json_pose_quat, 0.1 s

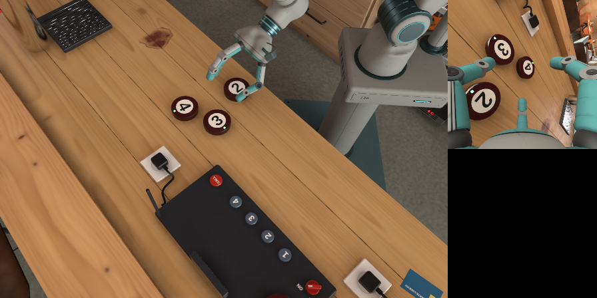R 226 -512 101, 55 -61 -57, -45 -79 42, 114, tips 0 -67 179, 58 33 178, -58 33 178. Camera 896 -460 926, -48 -3 -88, -8 100 0
{"arm": {"position": [0.226, -0.512, 0.101], "rotation": [0.292, 0.877, -0.135, 0.357], "gripper": 0.114, "thumb": [0.000, -0.067, 0.179], "index": [0.058, 0.033, 0.178], "middle": [-0.058, 0.033, 0.178]}}

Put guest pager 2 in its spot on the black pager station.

{"arm": {"position": [0.195, -0.481, 0.093], "rotation": [0.286, 0.879, -0.142, 0.354], "gripper": 0.115, "index": [0.059, 0.034, 0.178], "middle": [-0.058, 0.034, 0.178]}}
